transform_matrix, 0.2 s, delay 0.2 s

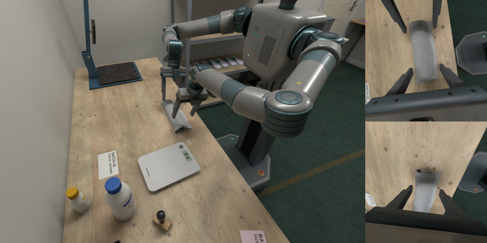R 554 -107 72, 17 27 -95, -98 1 -17, 90. L 554 40 70, 16 -27 -95, -99 1 -17, 90. Base. Camera 832 652 644, -30 -67 -68, -92 40 2
right matrix: 0.037 -0.985 0.169 0.554 -0.963 0.011 0.271 -0.107 -0.269 -0.172 -0.948 0.072; gripper: 0.090
left matrix: -0.056 -0.985 0.161 0.554 -0.964 0.011 -0.267 0.040 0.261 -0.170 -0.950 0.070; gripper: 0.090
base: 0.000 0.000 0.000

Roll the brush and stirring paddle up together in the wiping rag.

right matrix: -0.009 -1.000 0.006 0.579 -0.962 0.011 0.273 -0.107 -0.273 -0.003 -0.962 0.082
left matrix: -0.008 -1.000 -0.007 0.579 -0.961 0.010 -0.277 0.039 0.277 0.005 -0.961 0.081
